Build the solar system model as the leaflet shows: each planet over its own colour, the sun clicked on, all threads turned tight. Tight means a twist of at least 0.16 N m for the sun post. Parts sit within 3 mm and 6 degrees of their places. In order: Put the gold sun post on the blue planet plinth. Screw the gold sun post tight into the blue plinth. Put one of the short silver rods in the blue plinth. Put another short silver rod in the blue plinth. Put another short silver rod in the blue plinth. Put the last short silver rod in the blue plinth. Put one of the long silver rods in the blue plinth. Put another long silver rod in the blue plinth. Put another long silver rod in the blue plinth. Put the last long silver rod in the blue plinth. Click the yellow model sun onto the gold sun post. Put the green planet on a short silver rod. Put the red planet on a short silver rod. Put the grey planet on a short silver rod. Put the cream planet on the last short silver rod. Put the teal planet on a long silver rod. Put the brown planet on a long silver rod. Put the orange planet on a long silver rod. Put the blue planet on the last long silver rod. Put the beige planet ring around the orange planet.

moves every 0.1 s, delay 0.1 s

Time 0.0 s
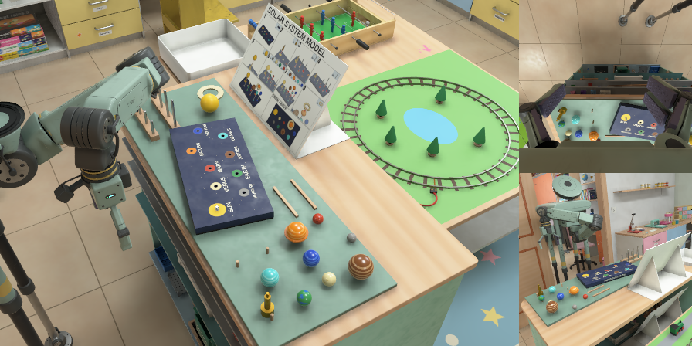C544 R424701419500600500452500588120e430669505

hold
B501498501
B503493504
B507486509
B511479514
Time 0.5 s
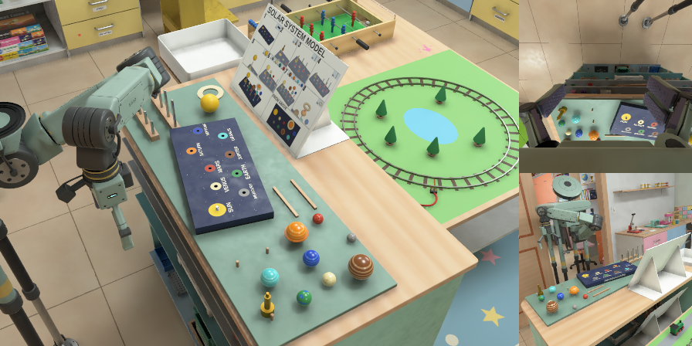C544 R426701419500600500451500587120e430669505

B514472518
B516467521
B518462524
B520460525
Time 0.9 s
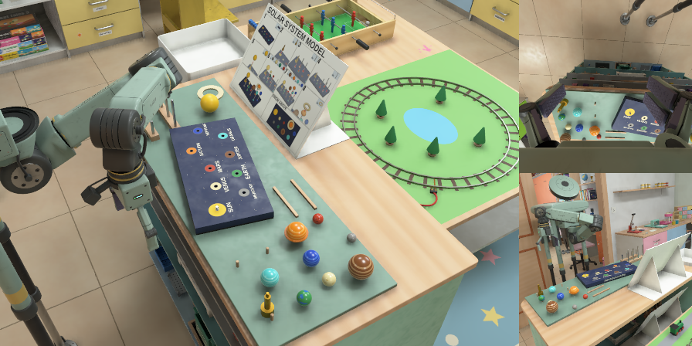C544 R440701418500600500446500584120e440669504

B521459526
B521459526
B520461525
B519463524
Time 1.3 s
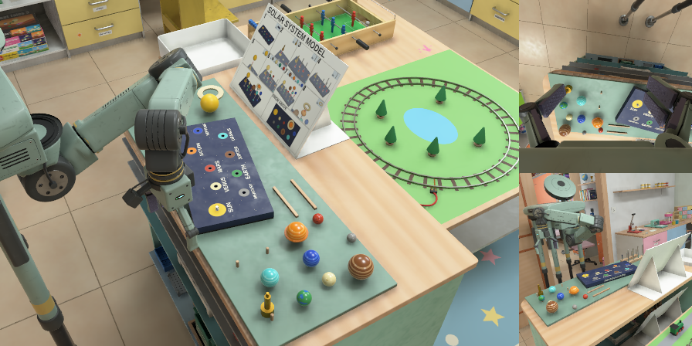C544 R458701418500600500440500580120e451669503

B517467522
B514471519
B511477514
B507484510
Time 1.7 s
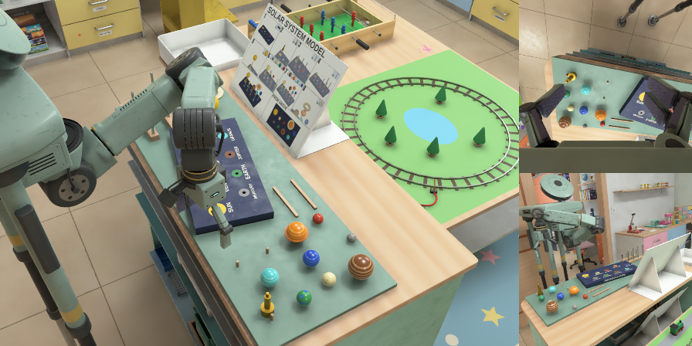C544 R471701419500600500435500576120e459669504

B504491506
hold
hold
hold
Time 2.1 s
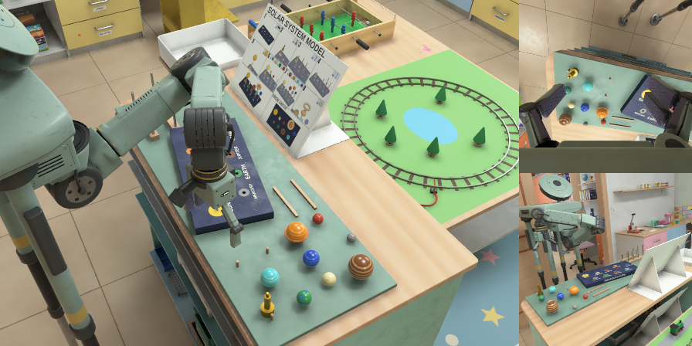C544 R473701419500600500434500576120e461669504

hold
hold
R507507496500492500460
R516515490500482500460
R525523485500473500460
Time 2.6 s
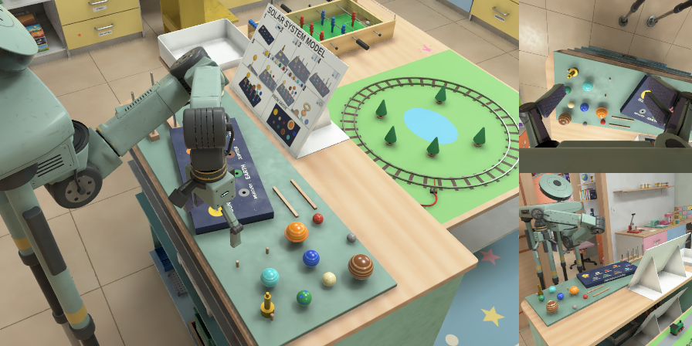C544 R474702418500600500431500573120e461668503

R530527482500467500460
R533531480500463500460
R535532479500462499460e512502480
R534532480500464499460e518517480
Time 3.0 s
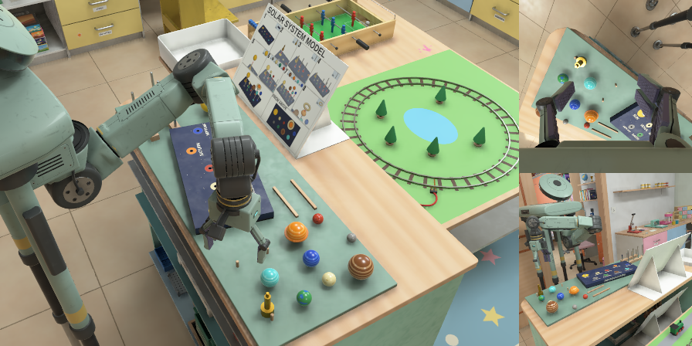C544 R486713411499600501407499536093e464667497

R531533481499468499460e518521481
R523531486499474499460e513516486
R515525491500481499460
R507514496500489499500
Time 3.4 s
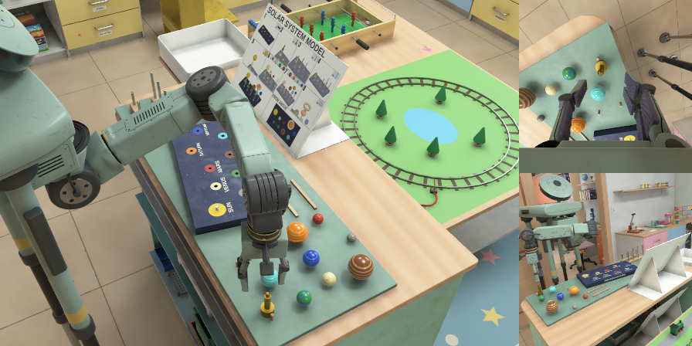C544 R498726404499600500400499491057e470673489

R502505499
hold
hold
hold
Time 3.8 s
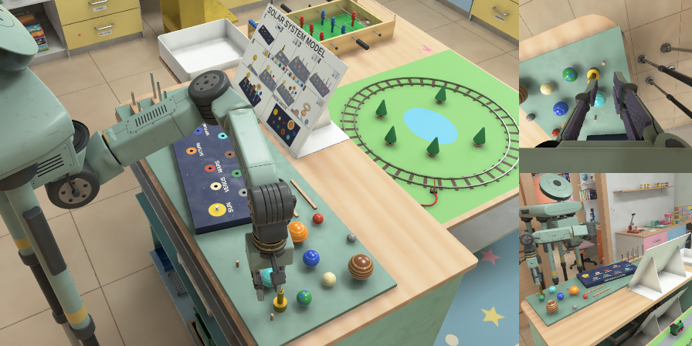C544 R500730403500600500402500481026e471674488

R503498501500481500516
R506497503500461500500
R508497503500453500500e499498501
R507498503500452500500e500502502
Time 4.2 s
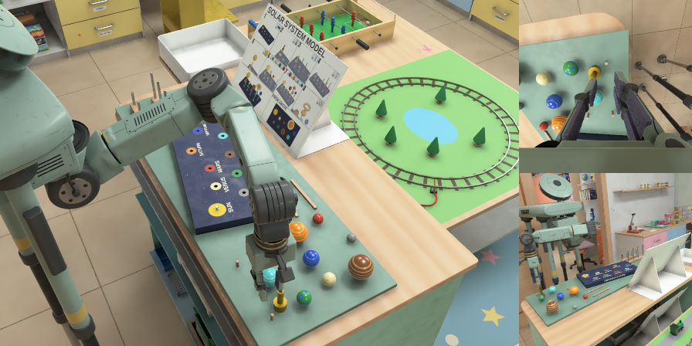C544 R502729404500600500414500448035e470672488

R507499503500452500500e499498501
R506498503500451499500e499499501
R505499503500451499500e501503501
R505500503500451500500e499499501
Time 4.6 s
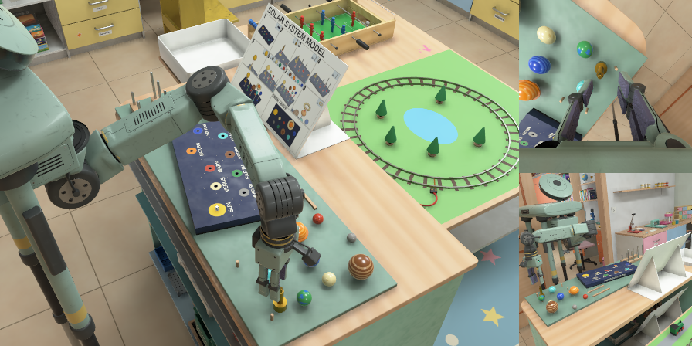C544 R504729405500600500459500409042e470672488

R505500502500451500500e499497500
R503500501500453500500e501504501
R503503501500461500500
R504506502500471500500
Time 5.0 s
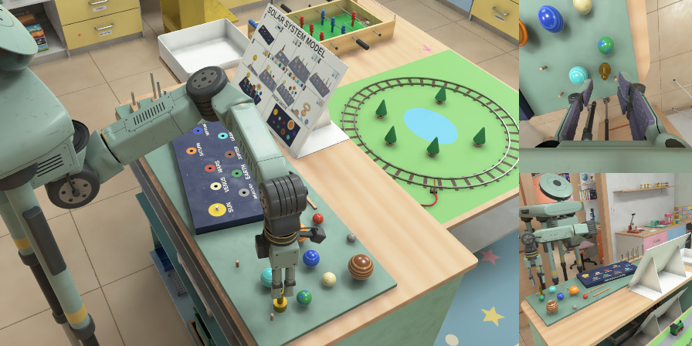C544 R506728405500600500527500404042e470672488

R503504502500484500500
hold
R500500500
R500500500500500500500
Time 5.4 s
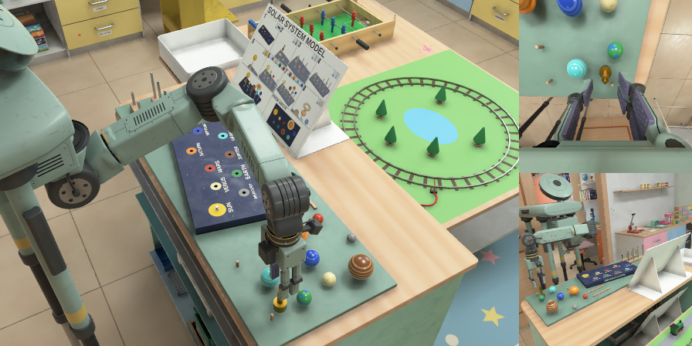C544 R507730406500600500552500414042e470672489

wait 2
R499508500
R498517499
R499524500
R500524500
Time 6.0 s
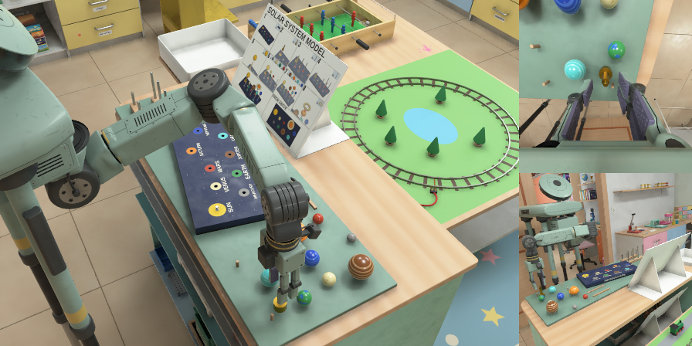C544 R506735406500600500552500414042e471674489

R500525500
R500525500
R499523500
R500520500
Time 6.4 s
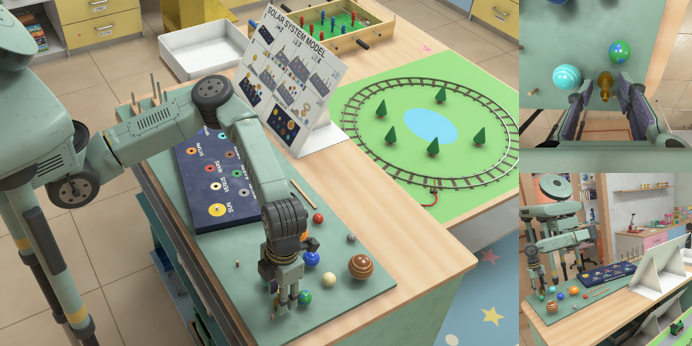C544 R506746406500600500551500414042e472679489

R500512499
R500505500
hold
R500499500500500499460
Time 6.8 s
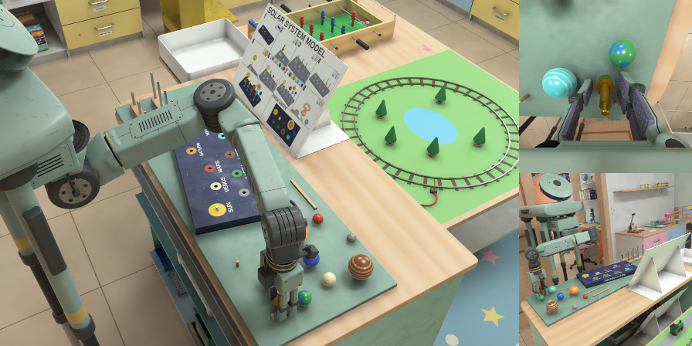C544 R506749406500600500551500414042e473681489

R500500500500500500460
R500500500500500500460
hold
hold
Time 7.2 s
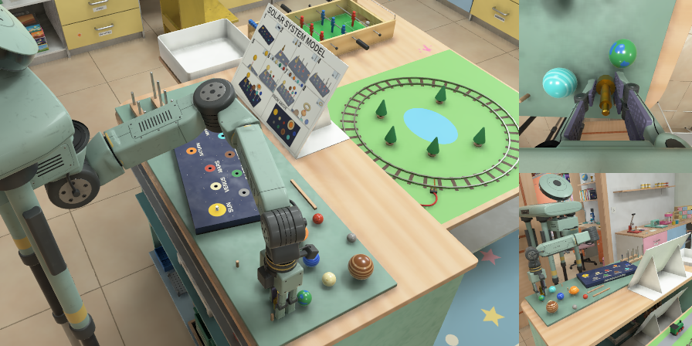C544 R506749406500600500551500414029e473680489

hold
hold
hold
hold
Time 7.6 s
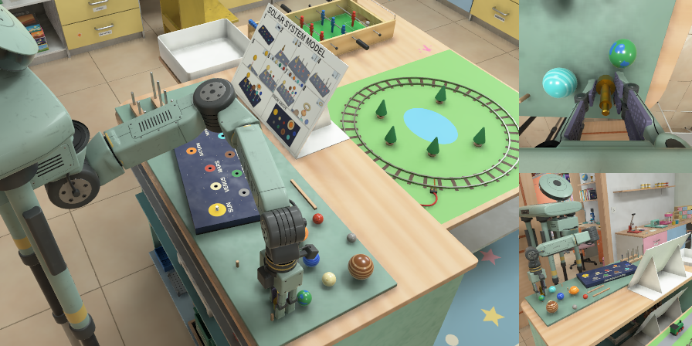C544 R506749406500600500551500414028e473680489

hold
R500486500
R500472501e497491501
R497464505500498500500
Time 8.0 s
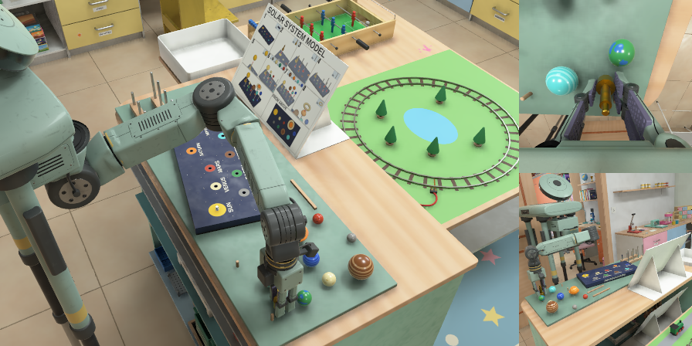C544 R506746406500600500551500414028e472680489

R493466512500496500500
R487474525500490500500
R479484537500484501500
R475494545500480501500e476505544
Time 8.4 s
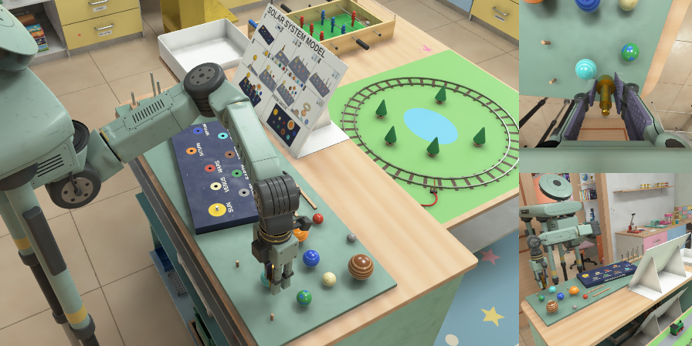C544 R502734413501600500560499420028e468673494

R473499547500480501500e474512546
R473502549500480501500e468508545
R473502548501480501500
R472502549501480501500
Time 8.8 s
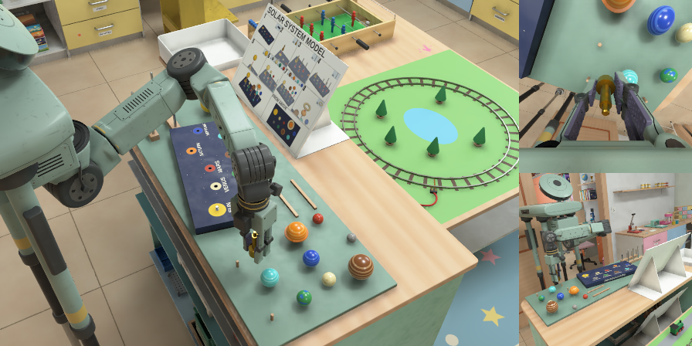C544 R490733435501600499582499443028e452674518

R473502548500480501500
R473502549500479501500
R473502547500480501500e450503531
R472503549501481501500e446506530
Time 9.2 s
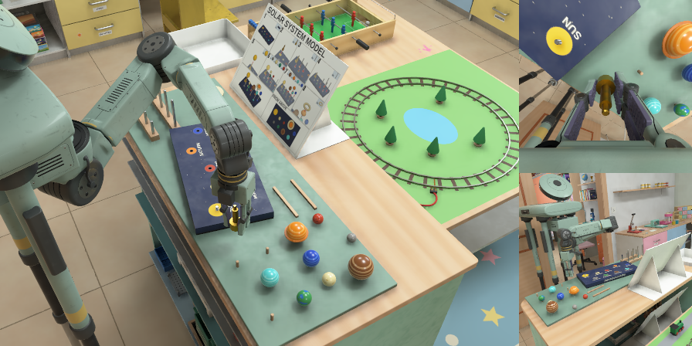C544 R480734452501600499594499465028e437673529

R473504547500482501500
R479509538500484501500
R485513526500487501500
R493510513501493501500
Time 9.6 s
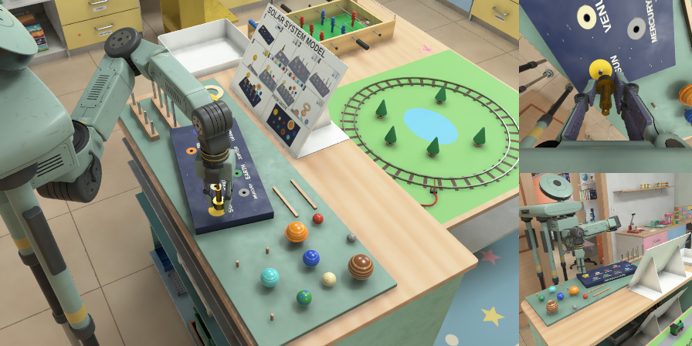C544 R470737470500600499599500489028e415676540

R497504505
hold
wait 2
R500500500
R500501501
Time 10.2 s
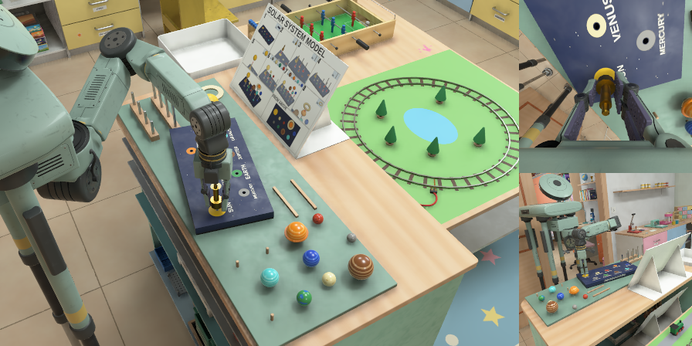C544 R469739472500600500600500493028e411677541

R500503501
R500503501
R500503500
R500504500
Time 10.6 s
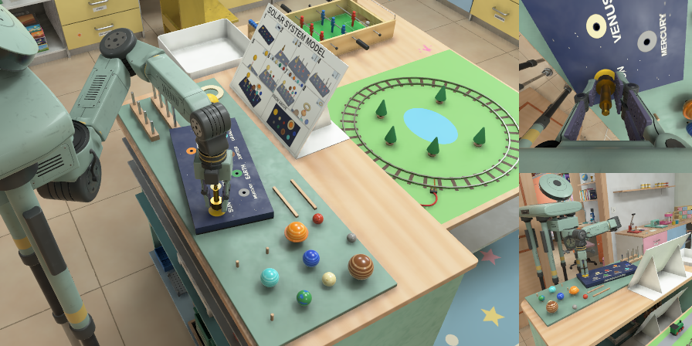C544 R469740472499600500600501493028e411677541

R500504500
R500505501
R500505501
hold
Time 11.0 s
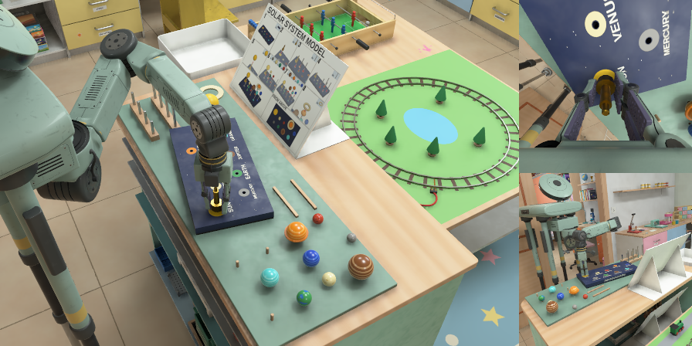C544 R469742472500600500600500493028e411678541

hold
R500500501500523500500
R500500501500545499500e503519504
R500500501500556499500
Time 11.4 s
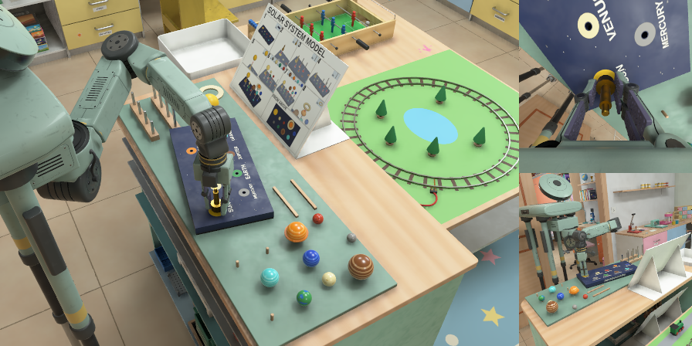C544 R469742472500600500593500463028e412681542

R500500501500557499500
R500500501500558499500e505524503
R500500501500558499500
R500500501500558500500
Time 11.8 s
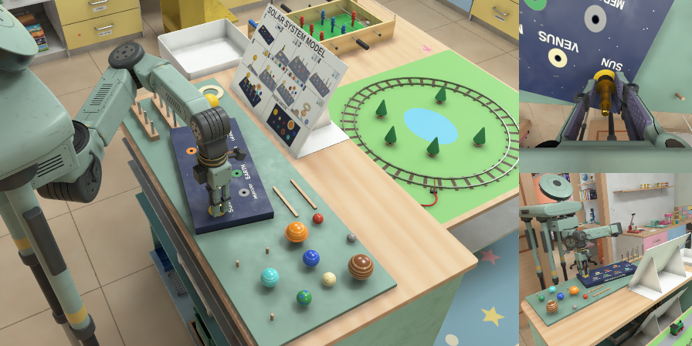C544 R469742472500600500546500411028e414688543

R500500501500557500500
R500500501499557500500e498502501
R500500501499556500500
R500500501500557500500e499503501
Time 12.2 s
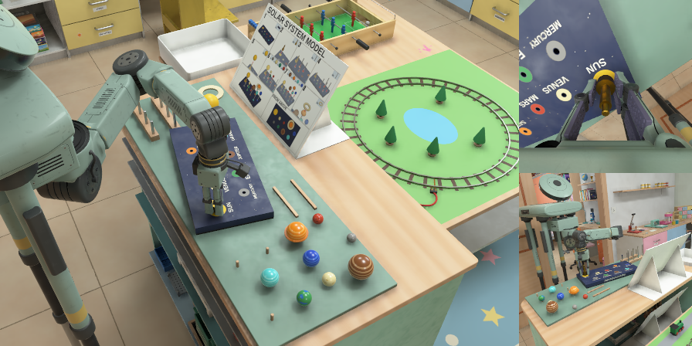C544 R469742472500600500467500406028e415693543

R500500500500557500500e499497500
R500500500500558500500
R500500500500557500500e501504500
R500500500500558500500e498496500
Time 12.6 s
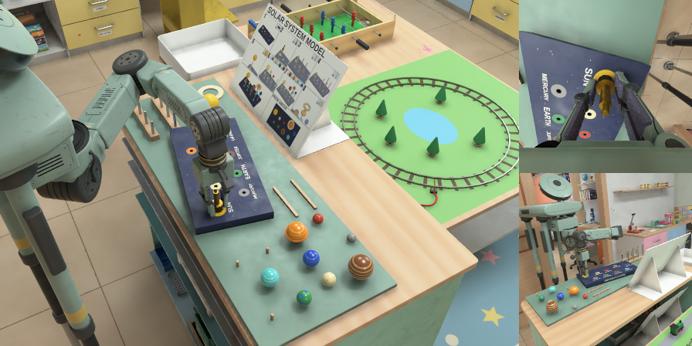C544 R469742472500600500408500460028e415694543

R500500500500557500500
R500500500500557501500e500497500
R500500500500558501500e499497501
R499500500500558501500
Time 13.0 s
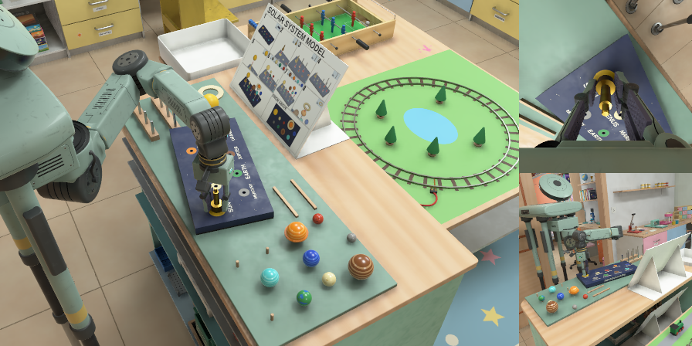C544 R469742472500600500413500549028e415693543

R499500500500558501500e500502501
R499499501500556501500e499496500
R499499501500556501500
R499499501500558501500e500502501
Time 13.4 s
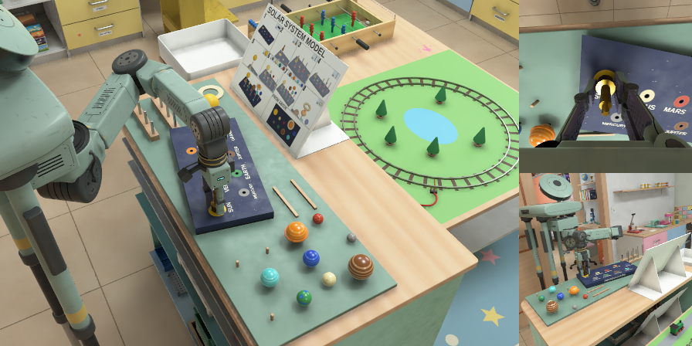C544 R469742472500600500466500594028e415693543

R499499501500558500500e499498500
R499499501500558500500
R499499501500554500500
R499499501501534500500
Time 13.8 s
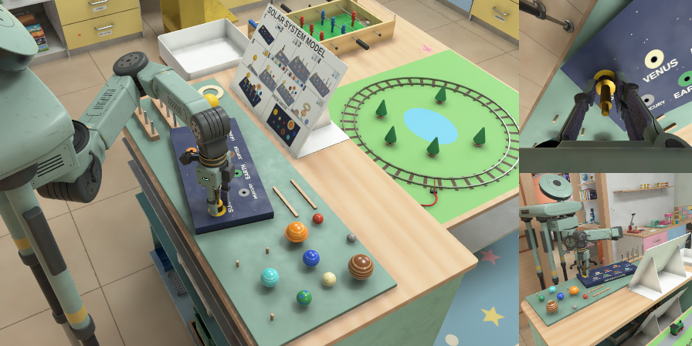C544 R469742472500600499546501589028e415695544

hold
hold
hold
R500499500500500500500
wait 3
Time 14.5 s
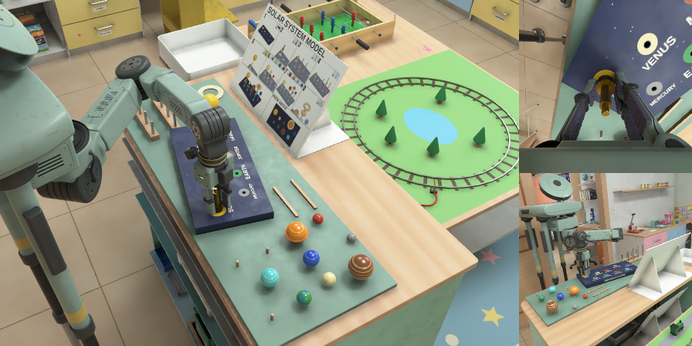C544 R469742472500600499563500577028e416698543

hold
hold
hold
hold
R500500500500500500510
R500500500500500500508
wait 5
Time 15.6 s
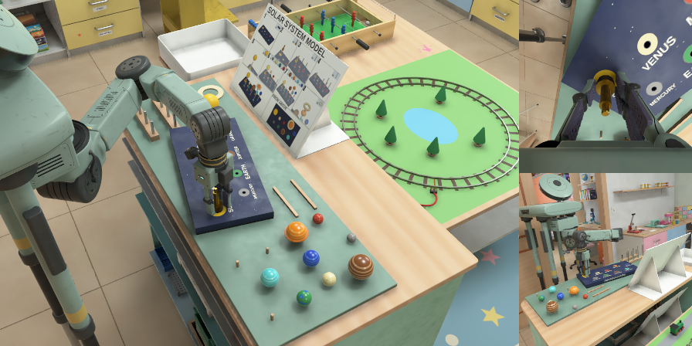C544 R469742472500600499563500577036e416698543

hold
R500500500500495500500
R500500501500476500500
R499500501501457500500
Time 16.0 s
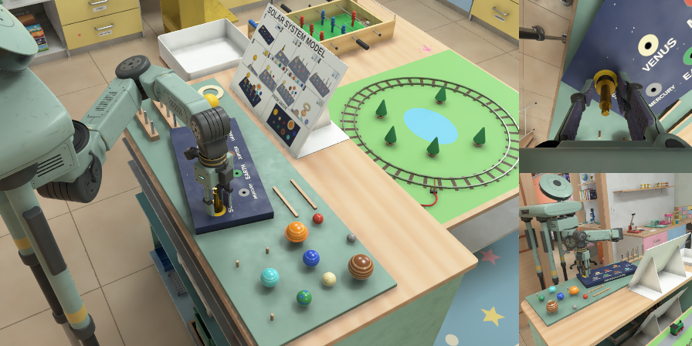C544 R469742472500600499559501581036e416697543

R499499501501447500500
R500500500500444500500
R500500501499445500500
R500500500500444500500
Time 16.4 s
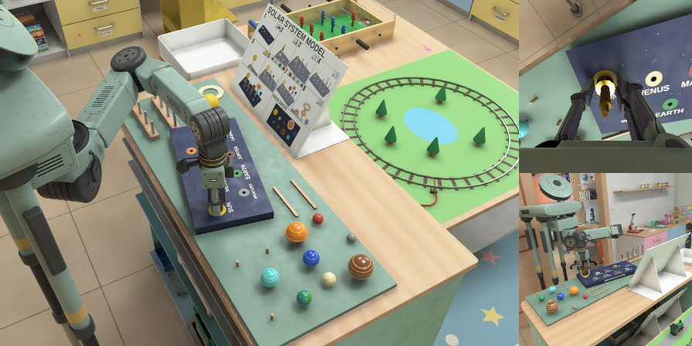C544 R469742472500600500487500599036e415691543

R500500500500445500500
R500500500500445500500
R500499500500445500500
R500499500500445500500
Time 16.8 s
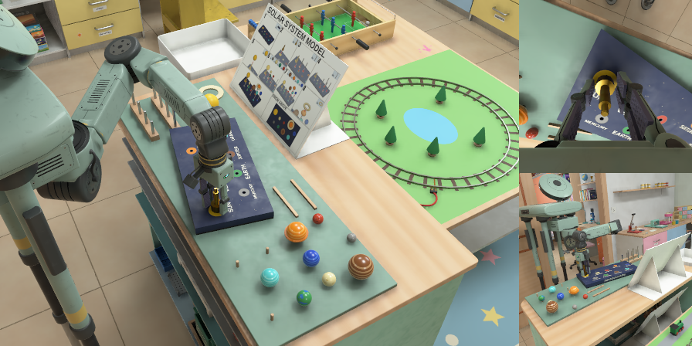C544 R469742472500600500421500561036e412683542

R500500500500445500500
R500500501500445500500
R500500500500446500500e497494499
R500500500500445499500e498497499
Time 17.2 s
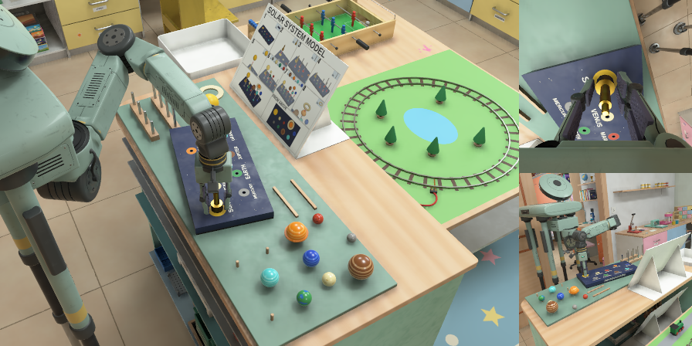C544 R469742472500600500403500477036e410674540

R500500500500445499500e499502501
R500500500500446500500e499500501
R500500500500446500500e500500500
R500500500500444500500e500500500
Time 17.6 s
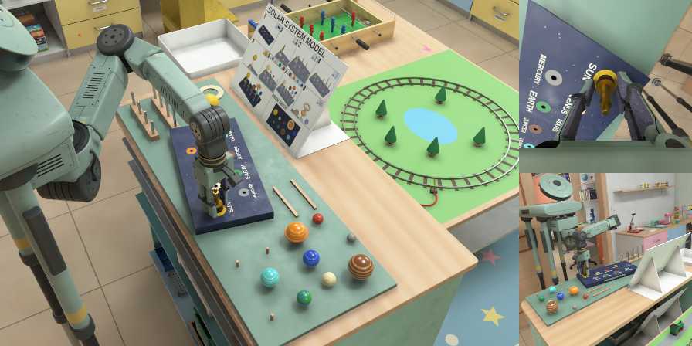C544 R469742472500600500439500421036e410674540

R500500500500444500500e499496499
R500500500500445500500e500502501
R500500500500446500500e500498499
R500500500500445500500e500502501
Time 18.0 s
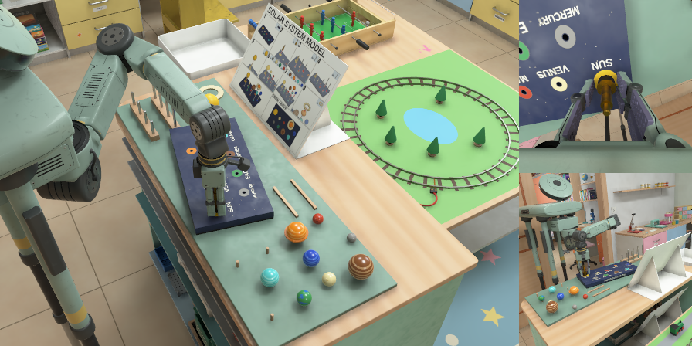C544 R469742472500600500514500401036e410674540

R500500500500446500500e500500500
R500500500500445500500e500500500
R500500500500445500500e500500500
R500500500500445500500e500501500
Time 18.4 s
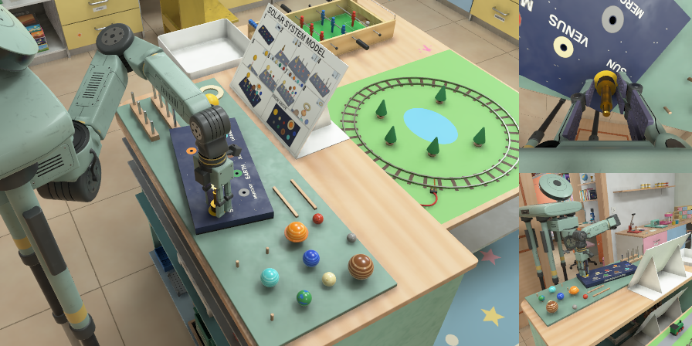C544 R469742472500600500580500440036e410673540

R500500500500445500500e501504501
R500500500500449500500
R500500500500461500500
R500501500500475500500e498491497
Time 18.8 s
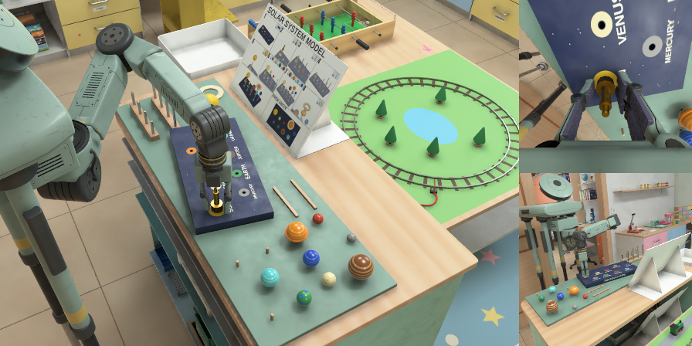C544 R469742472500600500599500510036e410673540

R500501500500488500500
R500500500500496500500
hold
R500500500500500500464
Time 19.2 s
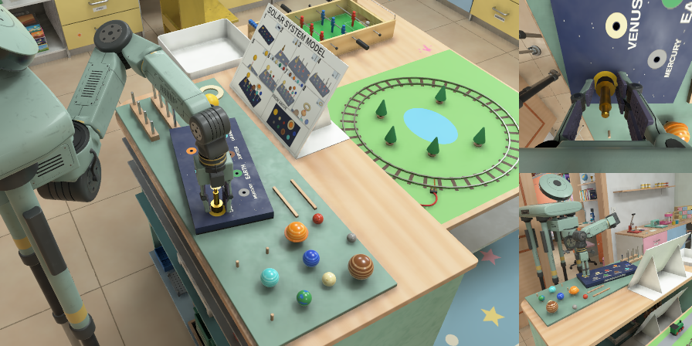C544 R469742472500600500596500526036e409671539

hold
hold
hold
hold
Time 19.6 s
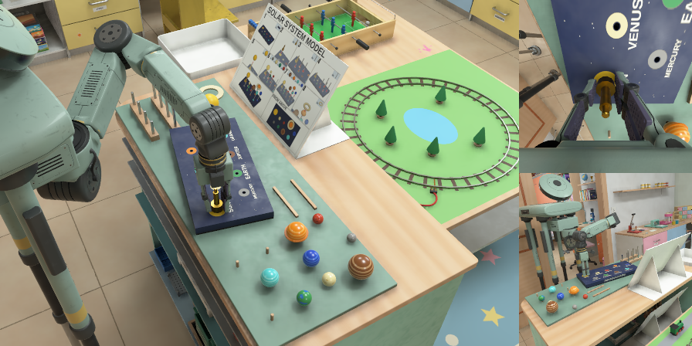C544 R469742472500600500596500526029e409671539

hold
hold
hold
hold
